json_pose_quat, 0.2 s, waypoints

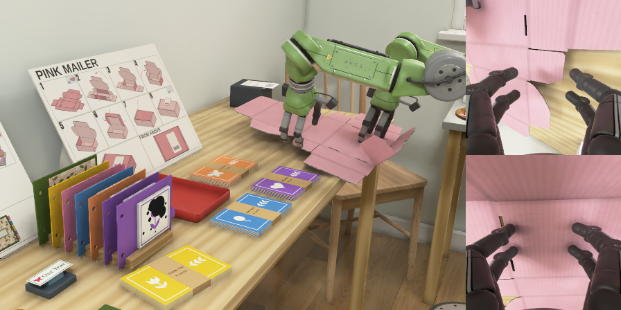R 438 -54 798, 23 0 -97, 2 100 1, 76, tips 19 -45 146, 18 47 146, -18 45 146, -18 -47 146. L 574 163 854, 13 -48 -87, 11 88 -46, 70, tips 19 43 147, 18 -43 147, -18 -43 146, -18 43 147. Base. Camera 124 1471 1278, 41 -84 -34, -89 -45 2
{"right": {"position": [0.438, -0.054, 0.798], "rotation": [0.117, 0.009, 0.993, 0.002], "gripper": 0.076, "thumb": [0.019, -0.045, 0.146], "index": [0.018, 0.047, 0.146], "middle": [-0.018, 0.045, 0.146], "ring": [-0.018, -0.047, 0.146]}, "left": {"position": [0.574, 0.163, 0.854], "rotation": [0.076, 0.039, 0.966, -0.243], "gripper": 0.070, "thumb": [0.019, 0.043, 0.147], "index": [0.018, -0.043, 0.147], "middle": [-0.018, -0.043, 0.146], "ring": [-0.018, 0.043, 0.147]}, "base": [0.000, 0.000, 0.000]}

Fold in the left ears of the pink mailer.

{"right": {"position": [0.440, -0.056, 0.786], "rotation": [0.116, 0.008, 0.993, -0.003], "gripper": 0.072, "thumb": [0.018, -0.046, 0.147], "index": [0.018, 0.042, 0.148], "middle": [-0.018, 0.046, 0.147], "ring": [-0.018, -0.042, 0.148]}, "left": {"position": [0.586, 0.154, 0.825], "rotation": [0.081, 0.033, 0.967, -0.240], "middle": [-0.018, -0.043, 0.147]}}
